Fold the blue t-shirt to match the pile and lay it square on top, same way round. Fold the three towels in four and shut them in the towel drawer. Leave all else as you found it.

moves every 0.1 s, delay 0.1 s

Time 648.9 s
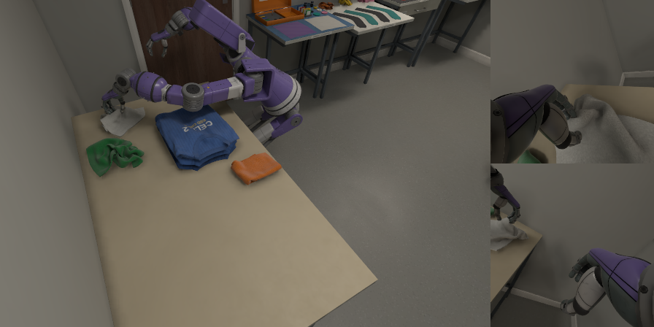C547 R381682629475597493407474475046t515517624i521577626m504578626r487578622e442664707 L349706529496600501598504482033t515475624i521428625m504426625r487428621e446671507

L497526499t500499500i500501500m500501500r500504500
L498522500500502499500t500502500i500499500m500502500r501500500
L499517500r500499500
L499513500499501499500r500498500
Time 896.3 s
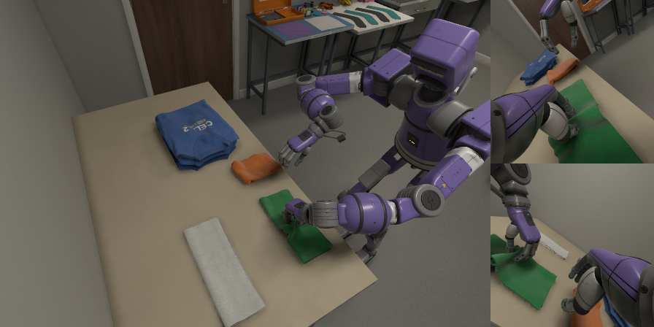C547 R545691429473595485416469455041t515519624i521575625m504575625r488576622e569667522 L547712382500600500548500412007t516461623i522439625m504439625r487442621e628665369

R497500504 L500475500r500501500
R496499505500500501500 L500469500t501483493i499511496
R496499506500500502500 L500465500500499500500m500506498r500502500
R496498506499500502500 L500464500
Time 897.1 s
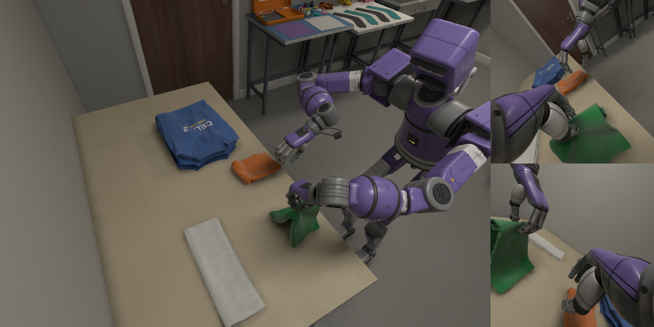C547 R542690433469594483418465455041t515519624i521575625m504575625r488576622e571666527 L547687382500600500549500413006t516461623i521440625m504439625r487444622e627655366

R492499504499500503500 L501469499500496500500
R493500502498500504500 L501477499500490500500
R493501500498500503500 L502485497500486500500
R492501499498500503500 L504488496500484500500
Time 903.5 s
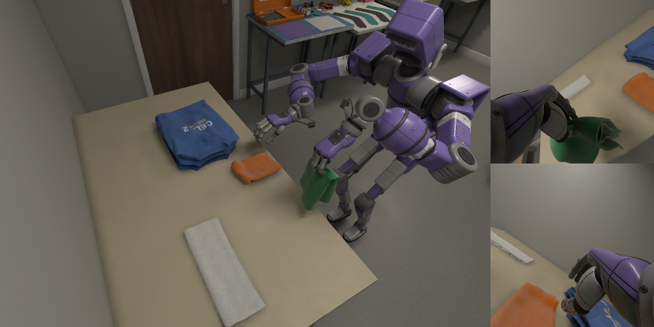C547 R521691465443576469433435464041t515519624i521575625m504575625r488576622e571675563 L562663404500600500588500547005t509461623i521443625m504439625r488443623e648644387

B481461500
B480459500
B480459500
B481458500
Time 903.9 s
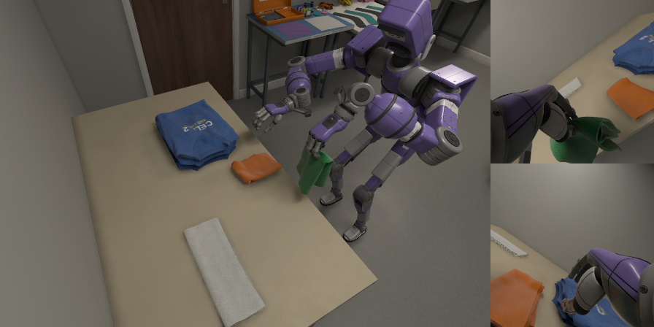C547 R520691481443576469433435464041t515519624i521575625m504575625r488576622e570675581 L561663420500600500588500547005t509461623i521443625m504439625r488443623e647644405

B480457500
B480457500
B480458500
B480457500
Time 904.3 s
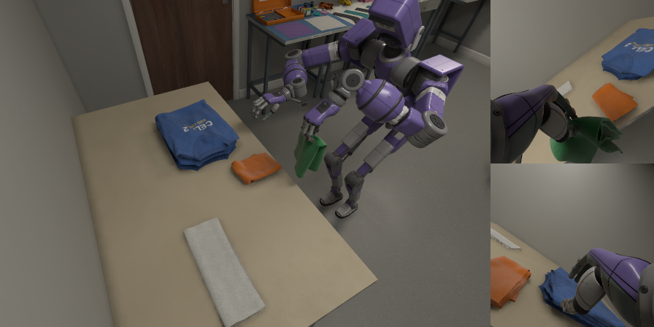C547 R519691503443576469433435464041t515519624i521575625m504575625r488576622e569675600 L560663442500600500588500547005t509461623i521443625m504439625r488443623e646644424

B480458500
B480457500
B480458501
B481459500
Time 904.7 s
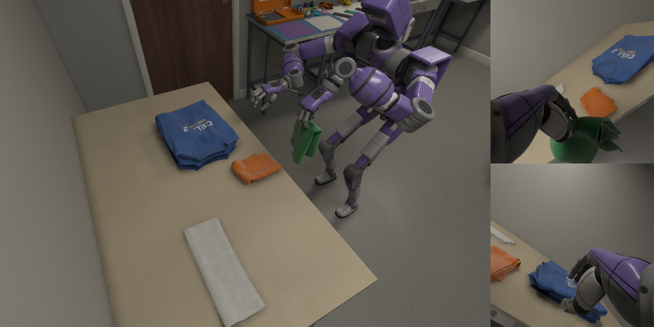C547 R518691519443576469433435464041t515519624i521575625m504575625r488576622e568675619 L559663459500600500588500547005t509461623i521443625m504439625r488443623e645644443

B481460500
B482461500
B482462500
B483463500
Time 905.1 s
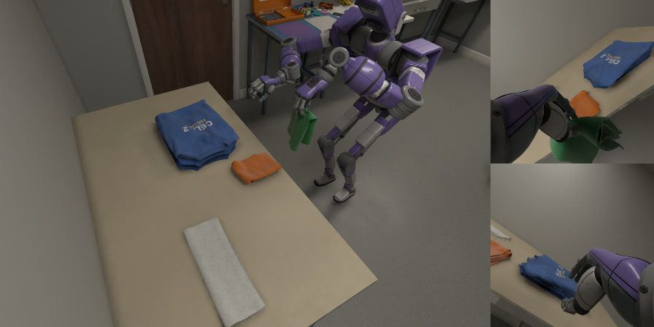C547 R517691540443576469433435464041t515519624i521575625m504575625r488576622e566675638 L558663479500600500588500547005t509461623i521443625m504439625r488443623e644644461

B483464500
B484466501
B484467500
B485469500
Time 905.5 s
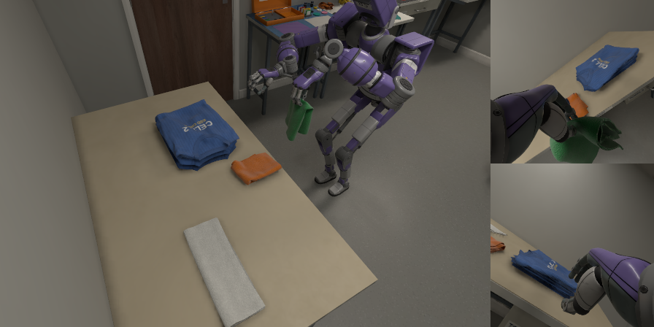C547 R516691556443576469433435464041t515519624i521575625m504575625r488576622e565675654 L557663495500600500588500547005t509461623i521443625m504439625r488443623e643644478

B487472500
B488474500
B489475500
B489477500
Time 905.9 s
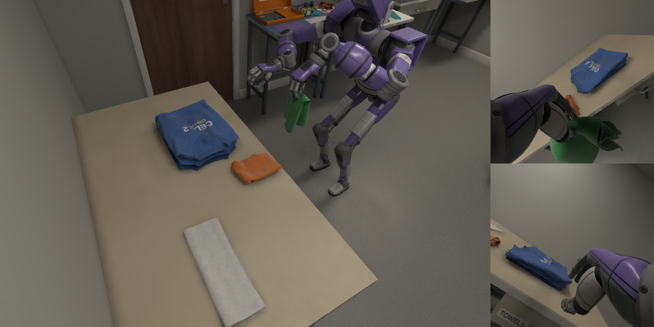C547 R515691568443576469433435464041t515519624i521575625m504575625r488576622e565675667 L556663508500600500588500547005t509461623i521443625m504439625r488443623e643644491

B490480500
B491482500
B493484500
B494487500
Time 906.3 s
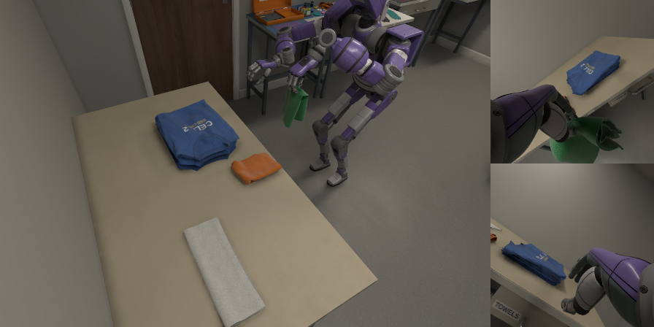C547 R515691578443576469433435464041t515519624i521575625m504575625r488576622e564675677 L556663517500600500588500547005t509461623i521443625m504439625r488443623e642644500

B495489500
B496492500
B497494500
hold
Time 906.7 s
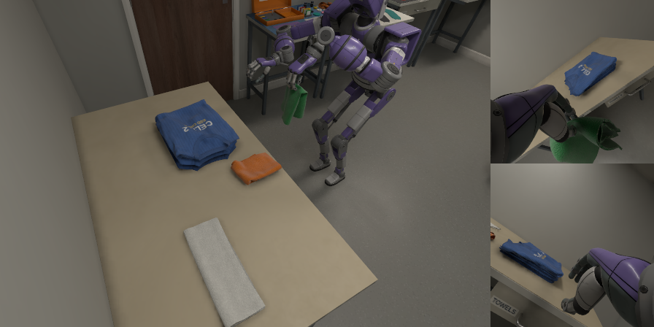C547 R515691582443576469433435464041t515519624i521575625m504575625r488576622e564675682 L556663522500600500588500547005t509461623i521443625m504439625r488443623e642644506

hold
hold
hold
hold
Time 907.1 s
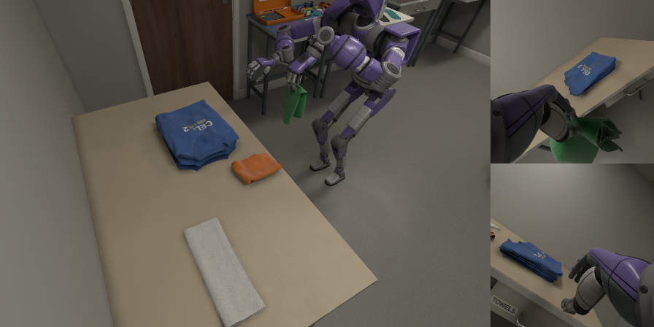C547 R515691582443576469433435464041t515519624i521575625m504575625r488576622e564675682 L555663522500600500588500547005t509461623i521443625m504439625r488443623e642644506

hold
hold
hold
hold
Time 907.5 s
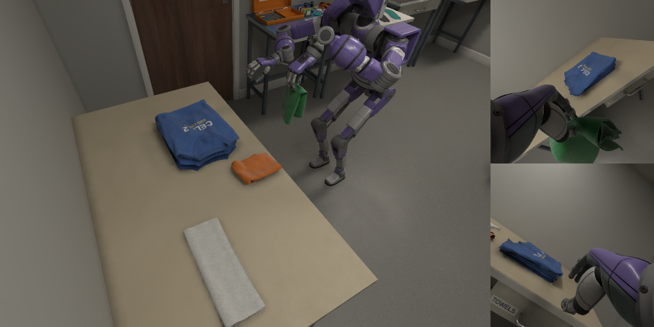C547 R515691583443576469433435464041t515519624i521575625m504575625r488576622e564675682 L555663522500600500588500547005t509461623i521443625m504439625r488443623e642644506

hold
hold
hold
hold
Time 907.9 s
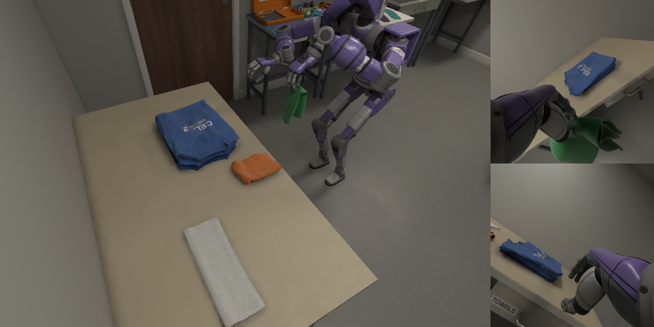C547 R515691583443576469433435464041t515519624i521575625m504575625r488576622e564675682 L555663522500600500588500547005t509461623i521443625m504439625r488443623e642644506

hold
hold
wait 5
R500502500e502507499 L500499500
R500504500e505515499
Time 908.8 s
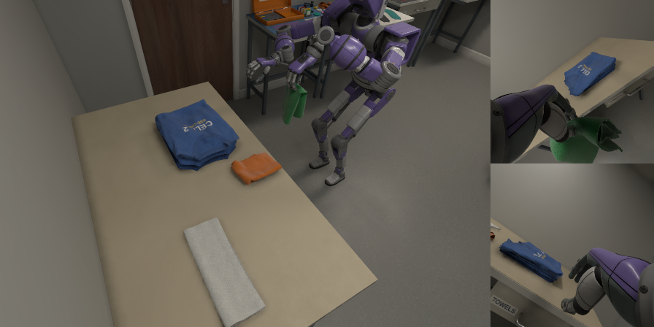C547 R515691583443576469433435464041t515519624i521575625m504575625r488576622e564675682 L555663522500600500588500547005t509461623i521443625m504439625r488443623e642644506

R500508500e506521498 Le498503500
R500508500e505521498 Le498504500
R500511500e505522498 L500499500e497505500
R500511500e505524497 Le497505500
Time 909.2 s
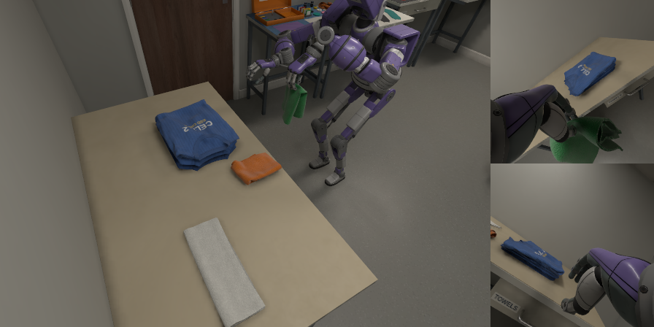C547 R515694583443576469433435463041t515519624i521575625m504575625r488576622e566682682 L555663522500600500588500547005t509461623i521443625m504439625r488443623e641645506

R500514500e505526497 Le496506500
R500516500500500500500e505527497 Le496507501
R500517500e505528497 Le495508501
R500519500e505530496 Le494509501
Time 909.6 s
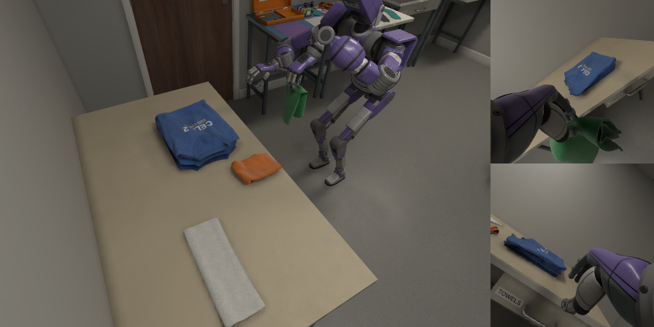C547 R515700583444576469433436464041t515519624i521575625m504575625r488576622e568693681 L555663522500600500588500547005t509461623i521443625m504439625r488443623e640648506

R500520500e505532496 L500499500e494510501
R500521500e505532496 Le494509501
R500521500e505533496 Le494509501
R500524500e505534496 Le493511501
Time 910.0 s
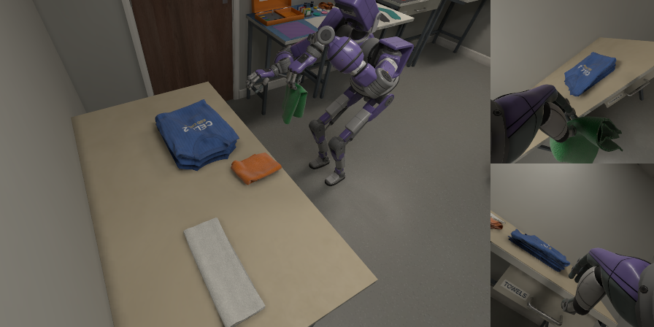C547 R515709583444576469433436463041t515519624i521575625m504575625r488576622e570705680 L555663522500600500588500547005t509461623i521443625m504439625r488443623e637651507

R500523500e505534495 Le493511502
R500524499e505534495 Le493510502
R500523500e505533495 Le493510502
R500524500e505534495 Le493510502
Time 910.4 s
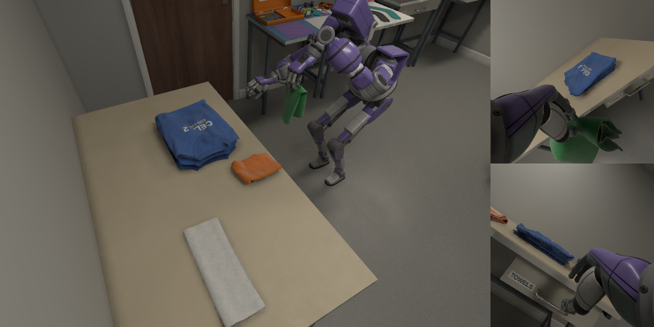C547 R515717582444576469433436463041t515519624i521575625m504575625r488576622e572719678 L555663522500600500588500547005t509461623i521443625m504439625r488443623e635656507

R500524500e505534495 Le492510502
R500524500e505534495 Le492510502
R500523500e504533494 Le492510503
R500522500e503532494 Le492510503
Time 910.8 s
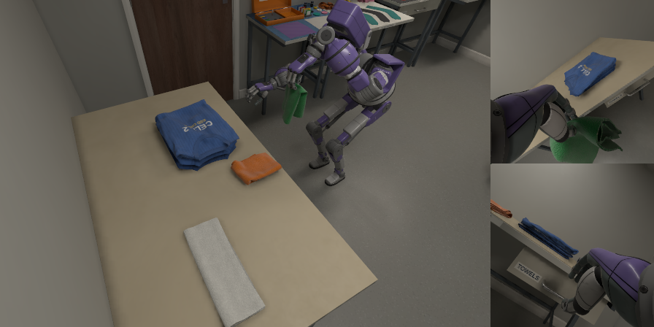C547 R515728582444576469433435463041t515519624i521575625m504575625r488576622e574733676 L555663522500600500588500547005t509461623i521443625m504439625r488443623e631660508

R500522500e503532494 Le492510503
R500519500e502531493 L500500500e493509503
R500518500e501531493 Le493509504
R500517500e502529493 Le493508504
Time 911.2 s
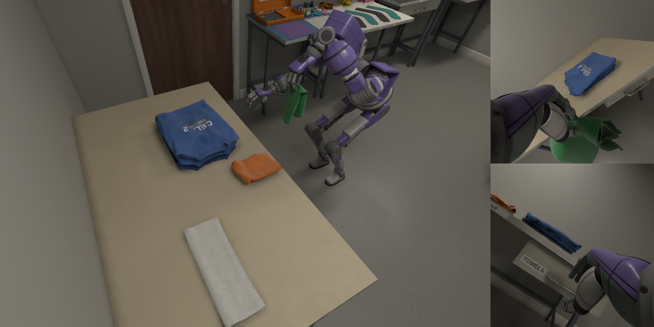C547 R515737583443576469433435464041t515519624i521575625m504575625r488576622e575747674 L555663522500600500588500547005t509461623i521443625m504439625r488443623e628664510

R500515500e503526493 Le494507503
R500513500e504522493 L500500500e495506503
R500512500e504520493 Le496506502
R500511500e505518493 L500501500e497504502
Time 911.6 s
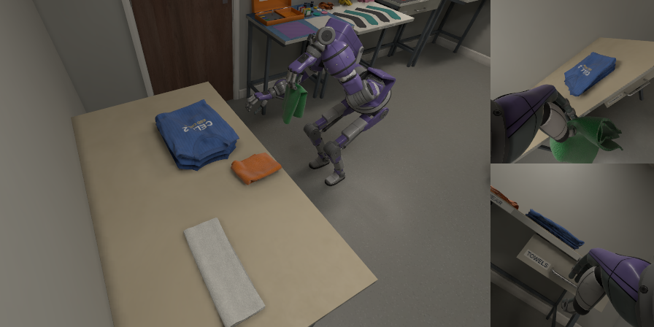C547 R515742583443576469433435464041t515519624i521575625m504575625r488576622e576757671 L555663522500600500588500547005t509461623i521443625m504439625r488443623e626667511

R500508500e505515494 L500501500e498504502
R501506500e505512493 Le498503501
Re506510494
hold
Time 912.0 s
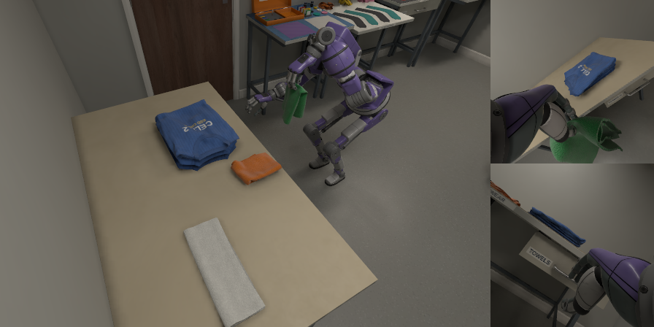C547 R515746582443576469433435464041t515519624i521575625m504575625r488576622e578764668 L556663522500600500588500547005t509461623i521443625m504439625r488443623e625669512

hold
hold
hold
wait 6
R494500498499500502500
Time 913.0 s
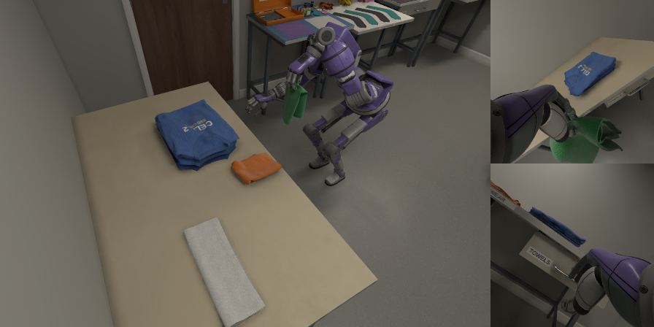C547 R515746583443576469433435464041t515519624i521575625m504575625r488576622e579765667 L555663522500600500588500547005t509461623i521443625m504439625r488443623e624669512

R488501496498500503500t501500500r500499500
R481501493497500505500m500499500
R476501491496500507500m501500500
R468501489495500510500t500505500i500497500m500498500r500499500
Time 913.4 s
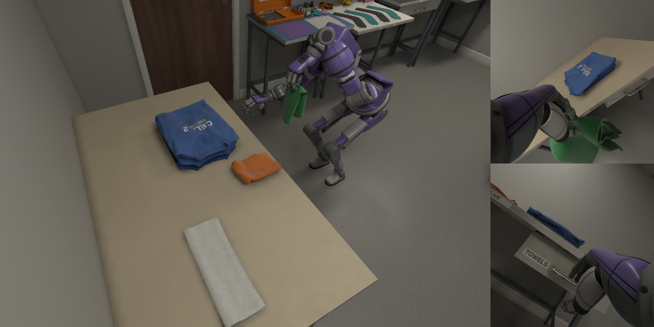C547 R509746581439572467436431465041t515519624i521575625m504575625r488575622e579765666 L555663522500600500588500547005t509461623i521443625m504439625r488443623e624669512

R463501487494501512500t500501500i500499500
R464502488494501511500t500505500i500497500m500498500
R471502490495500509500t500499500i500501500m500499500
R478501493496500507500m500501500
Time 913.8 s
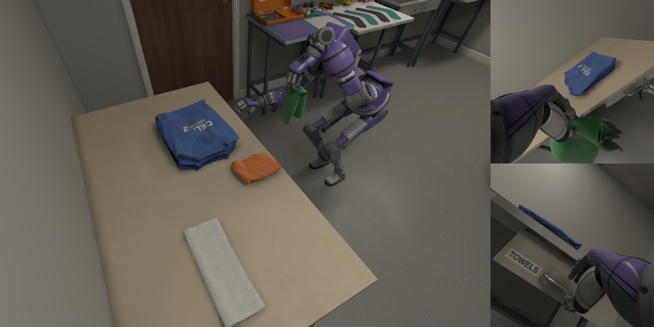C547 R494746575430560462447420472035t515523624i521572625m504573625r488574622e579766660 L555663522500600500588500547005t509461623i521443625m504439625r488443623e624669512

R485501494497500505500i500501500m500501500
R492501496
R497500499
hold
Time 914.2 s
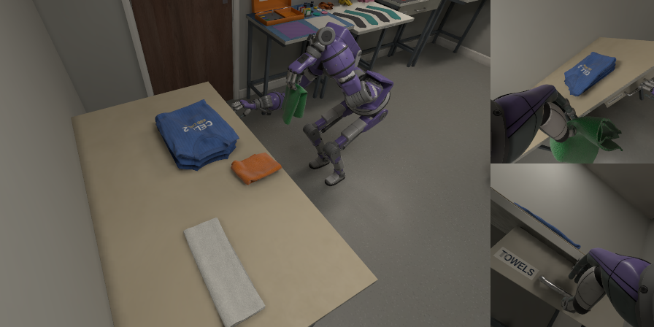C547 R489746573426555460452416474038t515521624i521573625m504574625r488574622e579766655 L555663522500600500588500547005t509461623i521443625m504439625r488443623e624669512

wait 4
Ri500501500r500499500
R498501499t500504500i500498500m500499500
R497503498t500500501i500499500
R496503498t500504500i500497500m500498500
R495503498t500499500i500500501m500499500
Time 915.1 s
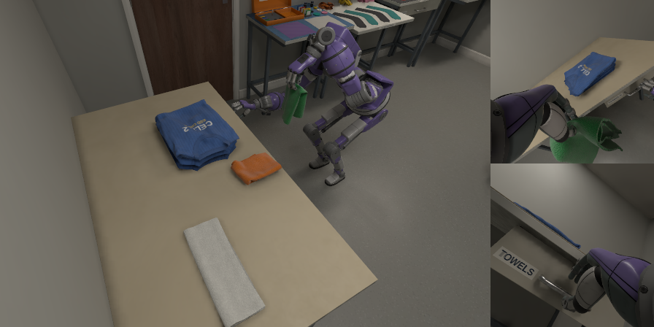C547 R488746573426555460452416474035t515522624i521572625m504573625r488573622e579766655 L555663522500600500588500547005t509461623i521443625m504439625r488443623e624669512

R495503498i500500501
R496503497i500501500
R496504497
R495504497i500500499r500499500
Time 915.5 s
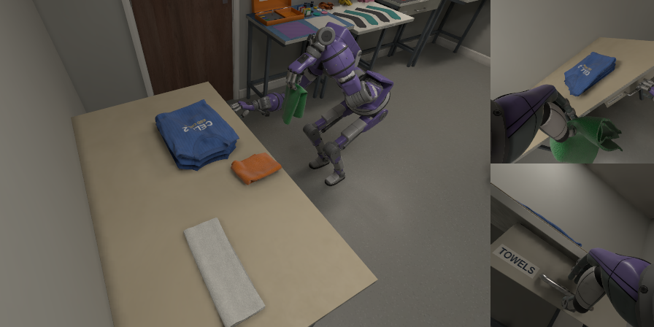C547 R486748572426555460452416474035t515522624i521572626m504572625r488573622e578766653 L555663522500600500588500547005t509461623i521443625m504439625r488443623e624669512

R495503498
R496503498
R496503498
R495503497
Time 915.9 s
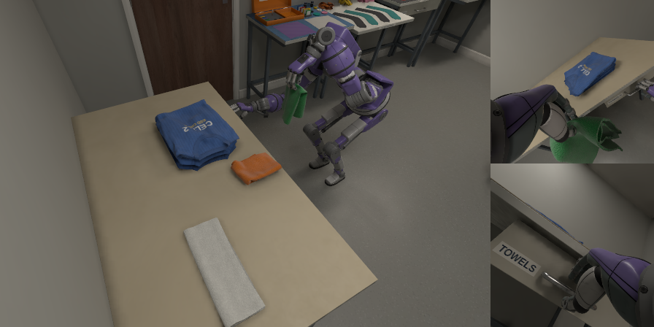C547 R485749571426555460452416474035t515522624i521572625m504572625r488572622e578766652 L555663522500600500588500547005t509461623i521443625m504439625r488443623e624669512

R495503497t500501500i500499500
R496503497t500504500m500499500
R496504498t500501500
R496503498t500499500
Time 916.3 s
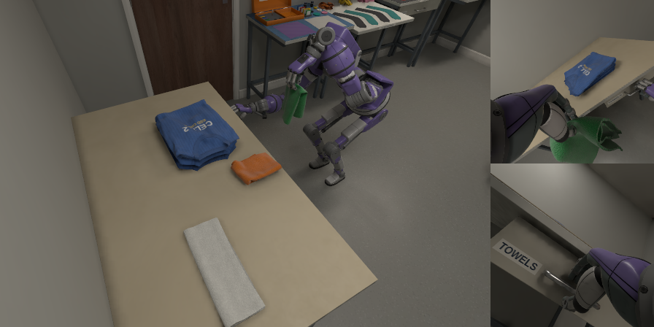C547 R483750570426555460452416474034t515523624i521571625m504572625r488572622e578765650 L555663522500600500588500547005t509461623i521443625m504439625r488443623e624669512

hold
hold
hold
Ri500501500r500497500
Rt500507499i500497500m500498500
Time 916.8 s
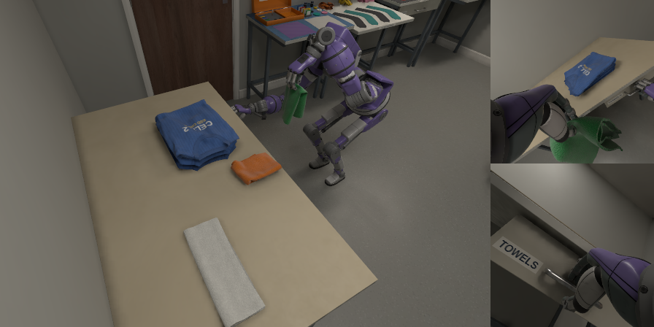C547 R482751569426555460452416474034t515522624i521571625m504571625r488572622e578765649 L555663522500600500588500547005t509461623i521443625m504439625r488443623e624669512

Rt500501500i500500501
Rt500505500i500498500
Rt501515496i499492498m500495498
Rt500499500i500499500m499500500
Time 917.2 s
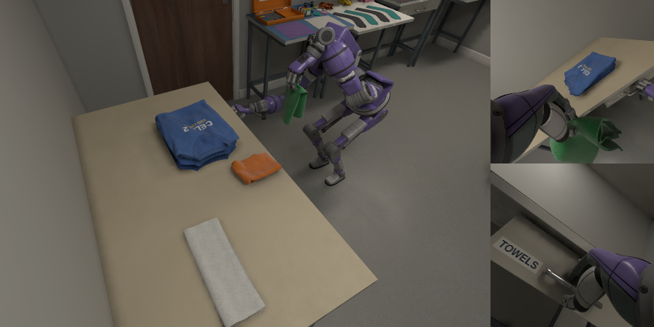C547 R482751569426555460452416474030t515525624i521570626m504569625r488570622e578765649 L555663522500600500588500547005t509461623i521443625m504439625r488443623e624669512

Rt500496501m500501501r500498500
Rt500499501i500500501m500500501
Rt500499501i500499500
Rt500506499i500496499m500497499
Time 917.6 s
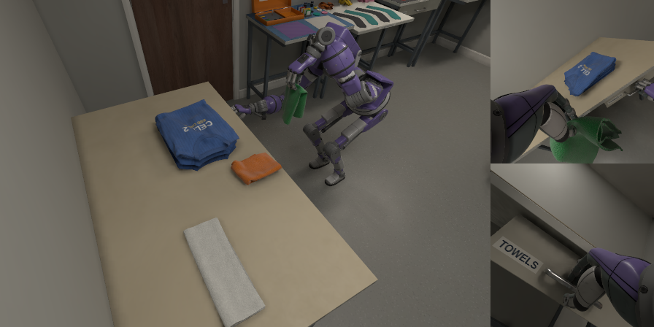C547 R482751569426555460452416474023t515529624i521567625m504568625r488568622e578765649 L555663522500600500588500547005t509461623i521443625m504439625r488443623e624669512

Rt500499500i500498500m500498500r500498500
Rt500504499i500498500m500499500r500497500
Rt501514496i500492498m500496499
Rt500498501i500499500m500499500
Rt500495501r500497500
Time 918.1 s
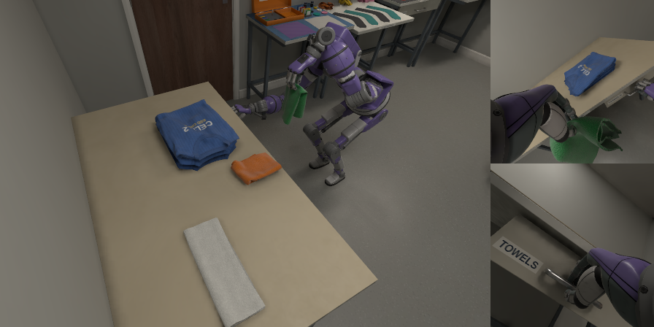C547 R482751569426555460452416474010t516537622i521561624m504564624r488565622e578765649 L555663522500600500588500547005t509461623i521443625m504439625r488443623e624669512

Rt500505499i500497500m500499500r500495500
Rt502521493i499488496m500494498r500498500
Rt499498501i500500501m500499500
Rt500499500i500499500r500498499
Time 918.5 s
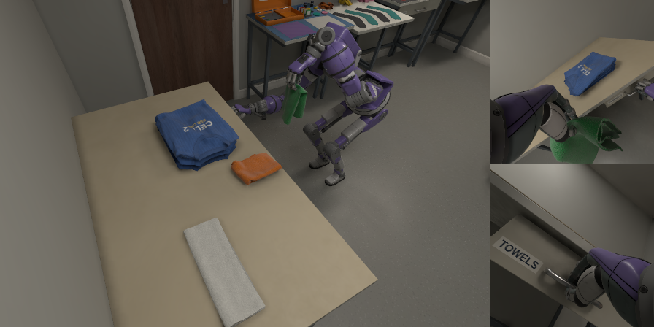C547 R482751569426555460452416474007t516538622i521560624m504561624r488562622e578765649 L555663522500600500588500547005t509461623i521443625m504439625r488443623e624669512

Rt501509497i500493498m500498500
Rt503522491i499486495m500493498r500496499
Rt503525489i499485494m500492497r500496499
Ri499485494
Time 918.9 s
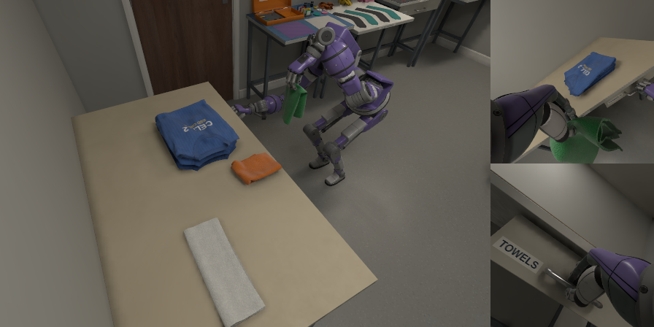C547 R482751569426555460452416474006t516538622i520559625m504560624r487561621e578765649 L555663522500600500588500547005t509461623i521443625m504439625r488443623e624669512

Ri500485494r501495498
Rt503524489i500484494m501493497
hold
Rr500496499
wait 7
R502499501
R504499502
R505500503
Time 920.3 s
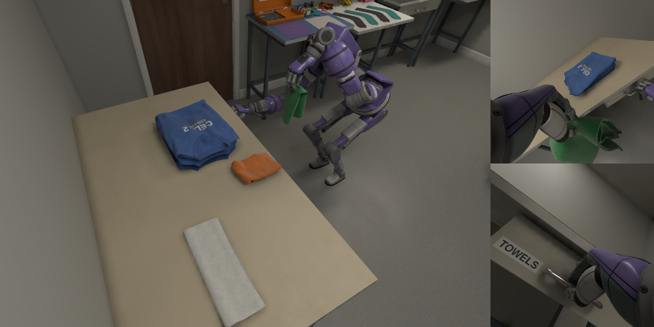C547 R482751569426555460452416474006t515538623i520558625m504560624r487560621e577765649 L555663522500600500588500547005t509461623i521443625m504439625r488443623e624669512

R506500504
R506500504
R506499504
R506499503
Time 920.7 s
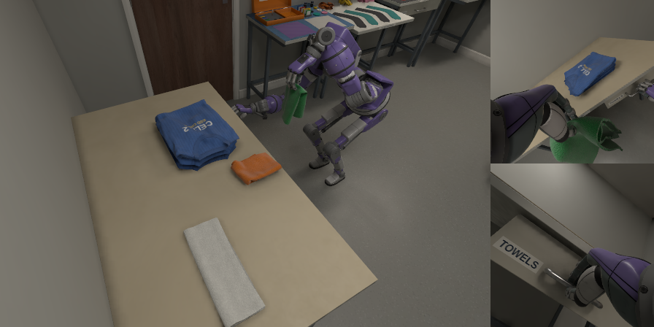C547 R484751571426555460452416474005t515538623i520558625m504560624r487560621e579766650 L555663522500600500588500547005t509461623i521443625m504439625r488443623e624669512

R506500504
R507500504
R506499504
R506499504
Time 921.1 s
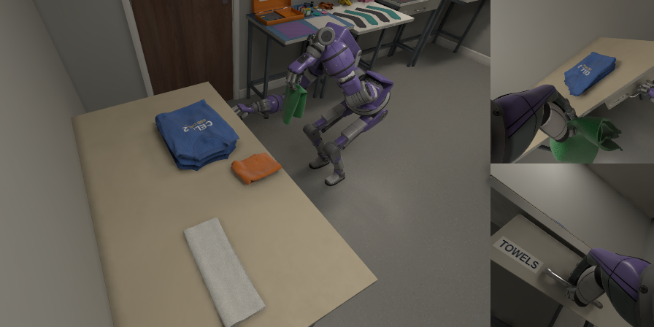C547 R486751572426555460452416474005t516538623i520558625m504560624r487560621e580767652 L555663522500600500588500547005t509461623i521443625m504439625r488443623e624669512

R506500503
R506500504
R506499504
R506499504
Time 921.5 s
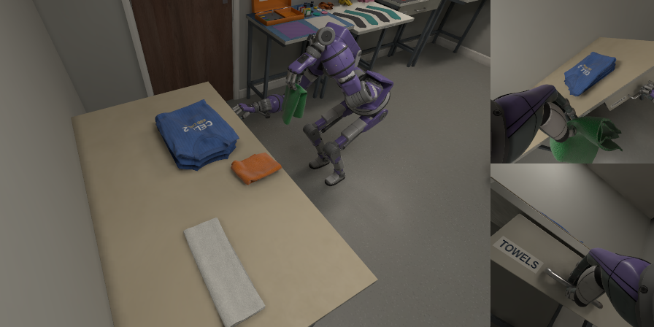C547 R488751573426555460452416474005t516538623i520558625m504560624r487560621e582768653 L555663522500600500588500547005t509461623i521443625m504439625r488443623e624669512

R506499504
R505499503
R503500502
hold
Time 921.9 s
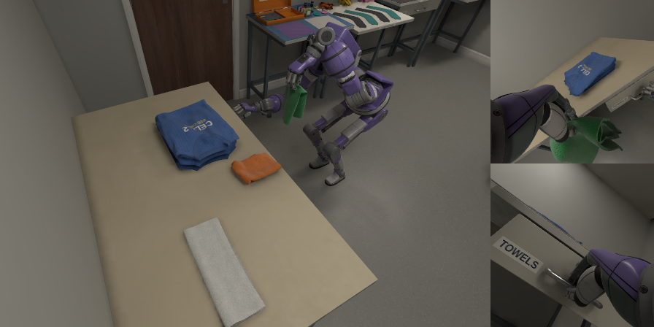C547 R490751574426555460452416474005t516538623i520558625m504560624r487560621e583769655 L555663522500600500588500547005t509461623i521443625m504439625r488443623e624669512

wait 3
R501499501
R502499501
R503499502
R505499503
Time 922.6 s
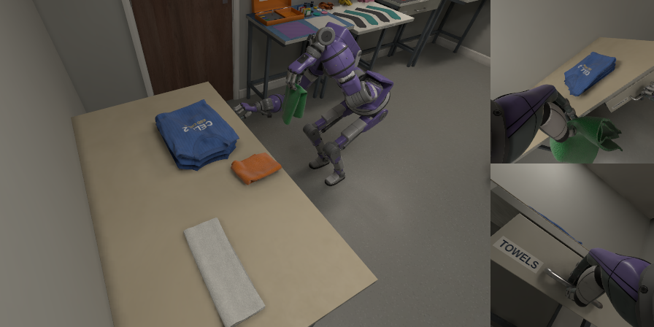C547 R491751574426555460452416474005t516538623i520558625m504560624r487560621e583769655 L555663522500600500588500547005t509461623i521443625m504439625r488443623e624669512

R506499503501500499500
R506499503
R506499504
R506499504500500499500
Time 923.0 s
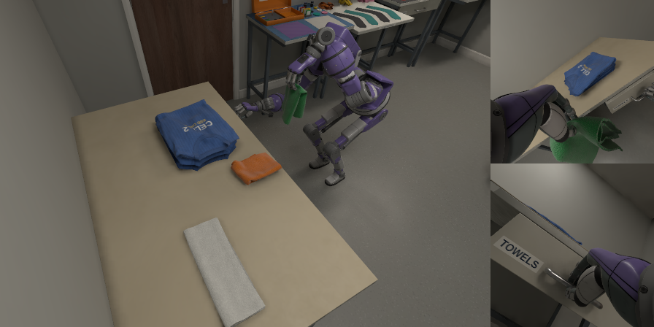C547 R492751575427556461451417473005t516538623i520558625m504560624r487560621e583769657 L555663522500600500588500547005t509461623i521443625m504439625r488443623e624669512

R506499504
R506499503500500499500
R506499503500500499500
R506499504
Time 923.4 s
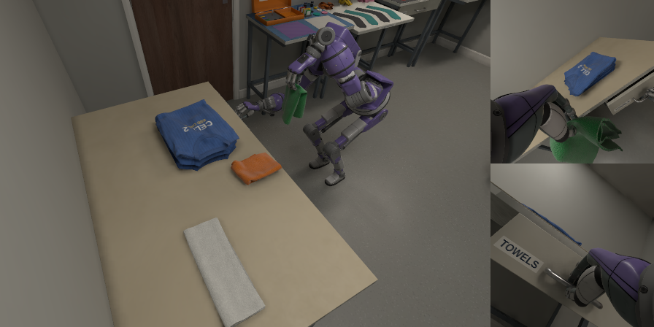C547 R495751576427557461450418473006t516538623i520558625m504560624r487560621e584769659 L555663522500600500588500547005t509461623i521443625m504439625r488443623e624669512

R506499504501500499500
R506499504501501498500
R506499503
R507499504500500499500
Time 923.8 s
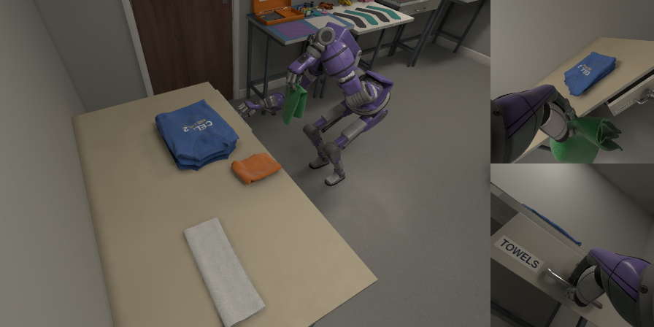C547 R497751578428558462449419472006t516538623i520558625m504560624r487560621e585769660 L555663522500600500588500547005t509461623i521443625m504439625r488443623e624669512

R506499504500500499500
R506499504
R506499503501500499500
R506499503
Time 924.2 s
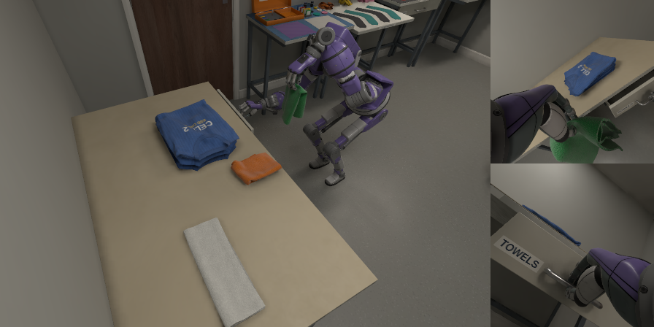C547 R499751579429559462448419472006t516538623i520558625m504559624r487560621e586770662 L555663522500600500588500547005t509461623i521443625m504439625r488443623e624669512

R506499503500500499500
R506499504500500499500
R506499504
R506499504500500499500
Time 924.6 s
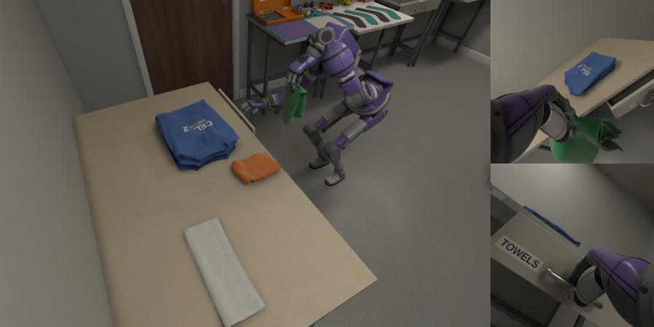C547 R501751580430560462447420471006t516538623i520558625m504559624r487560621e587770664 L555663522500600500588500547005t509461623i521443625m504439625r488443623e624669512

R506499504500500498500
R506499504
R506499503501501499500
R506500503
